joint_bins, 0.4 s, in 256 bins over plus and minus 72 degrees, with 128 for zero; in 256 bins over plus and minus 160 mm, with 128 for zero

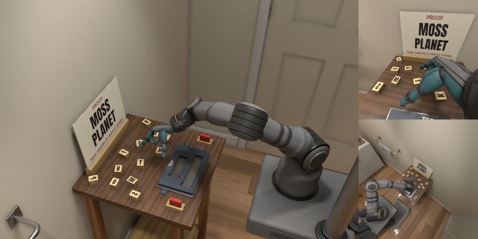R joints -44 50 -65 115 118 63 -56, 550 43 108, 12 65 -75, 97 -23 -4, 60, tips 13 -10 103, 13 87 104, 5 37 62. Torso joints 579. Base. Camera 158 845 1021, 26 -71 -66, -94 -35 1

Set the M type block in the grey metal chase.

125 131 125 128 130 131 126 190 128 128 128 128 128 128 128 128 128 128 128 128 128
